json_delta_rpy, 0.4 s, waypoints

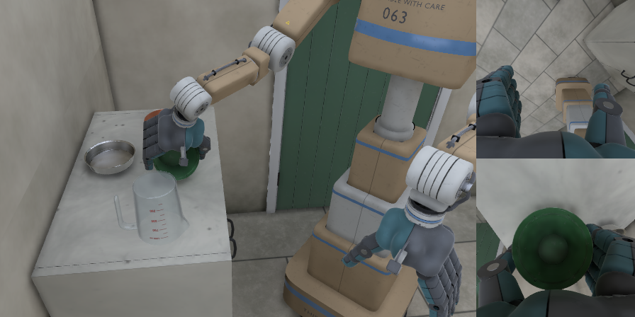R 621 -416 987, -15 -49 -86, 76 -61 22, 120, tips 0 -80 180, 43 66 183, 14 66 183, -14 66 183, -43 66 183. L 654 242 990, 0 0 -100, 0 -100 0, 156, tips 0 97 180, 43 -93 183, 14 -93 183, -14 -93 183, -43 -93 183. Camera 1211 297 1626, -63 -51 -59, -63 78 0

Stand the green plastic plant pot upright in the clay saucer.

{"right": {"position": {"x": 8.1, "y": -125.5, "z": 88.7}, "rotation": {"roll": 21.4, "pitch": -17.1, "yaw": -8.0}, "grip": 0.67, "thumb": {"thumb_x": 0.0, "thumb_y": 10.8, "thumb_z": 1.9}, "index": {"index_x": 0.0, "index_y": -4.8, "index_z": 0.2}, "middle": {"middle_x": 0.0, "middle_y": -5.2, "middle_z": 0.2}, "ring": {"ring_x": 0.0, "ring_y": -4.8, "ring_z": 0.2}, "little": {"little_x": 0.0, "little_y": -4.8, "little_z": 0.2}}, "left": {"position": {"x": -0.8, "y": -0.7, "z": 0.8}, "rotation": {"roll": 0.1, "pitch": 0.0, "yaw": 0.0}}}
